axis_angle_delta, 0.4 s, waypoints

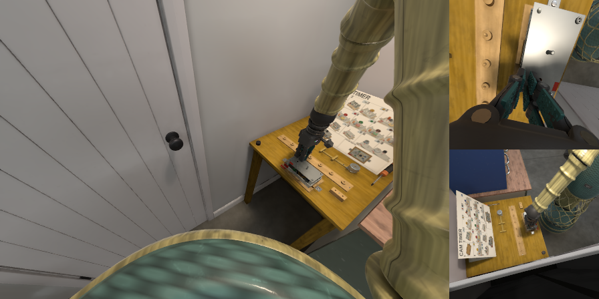R 675 -269 870, -1 0 -100, -59 81 0, 8. Camera 130 14 1413, 69 12 -72, 17 -98 0

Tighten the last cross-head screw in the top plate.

position: -0.1 0.4 0.1; rotation: 0.00 0.03 -1.00 14.5; gripper: 1.7
